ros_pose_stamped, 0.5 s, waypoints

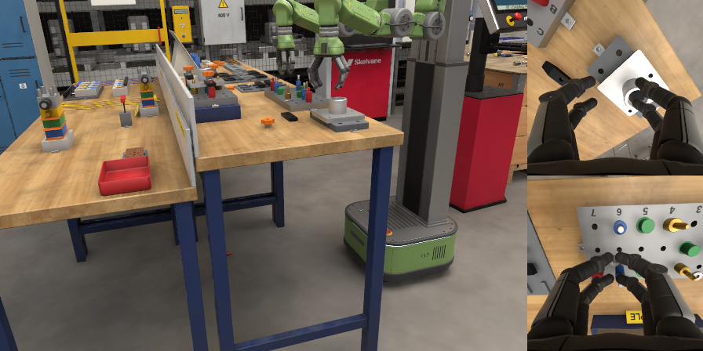R 544 -112 990, 0 -1 -100, 1 100 -1, 1, tips 19 -9 146, 18 8 146, -18 8 146, -18 -10 146. L 548 335 999, -2 -2 -100, -70 71 0, 56, tips 18 36 146, 18 -36 146, -18 -36 146, -18 36 146. Base. Camera 1121 1596 1225, -24 -90 -37, -96 27 -4
right_pose: {position: {x: 0.5444, y: -0.1115, z: 0.9896}, orientation: {x: -0.003, y: -1.000, z: 0.003, w: 0.002}}
right_gripper: {position: 0.0014}
right_thumb: {thumb_x: 0.0186, thumb_y: -0.0094, thumb_z: 0.1461}
right_index: {index_x: 0.0184, index_y: 0.0080, index_z: 0.1462}
right_middle: {middle_x: -0.0184, middle_y: 0.0080, middle_z: 0.1461}
right_ring: {ring_x: -0.0184, ring_y: -0.0097, ring_z: 0.1460}
left_pose: {position: {x: 0.5484, y: 0.3353, z: 0.9986}, orientation: {x: 0.378, y: -0.926, z: 0.004, w: 0.010}}
left_gripper: {position: 0.0556}
left_thumb: {thumb_x: 0.0184, thumb_y: 0.0358, thumb_z: 0.1465}
left_index: {index_x: 0.0184, index_y: -0.0358, index_z: 0.1464}
left_middle: {middle_x: -0.0184, middle_y: -0.0358, middle_z: 0.1460}
left_ring: {ring_x: -0.0184, ring_y: 0.0356, ring_z: 0.1461}
base: {forward: 0.0000, left: 0.0000, turn_left: 0.000}

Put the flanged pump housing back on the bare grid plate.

right_pose: {position: {x: 0.5443, y: -0.1119, z: 0.9553}, orientation: {x: -0.004, y: -1.000, z: 0.000, w: -0.001}}
right_gripper: {position: 0.0030}
right_thumb: {thumb_x: 0.0185, thumb_y: -0.0097, thumb_z: 0.1463}
right_index: {index_x: 0.0184, index_y: 0.0094, index_z: 0.1468}
right_middle: {middle_x: -0.0184, middle_y: 0.0094, middle_z: 0.1466}
right_ring: {ring_x: -0.0184, ring_y: -0.0108, ring_z: 0.1463}
left_pose: {position: {x: 0.5380, y: 0.3880, z: 0.9962}, orientation: {x: 0.374, y: -0.928, z: 0.001, w: 0.003}}
left_gripper: {position: 0.0560}
left_thumb: {thumb_x: 0.0184, thumb_y: 0.0360, thumb_z: 0.1465}
left_index: {index_x: 0.0184, index_y: -0.0362, index_z: 0.1464}
left_middle: {middle_x: -0.0184, middle_y: -0.0362, middle_z: 0.1461}
left_ring: {ring_x: -0.0184, ring_y: 0.0360, ring_z: 0.1461}
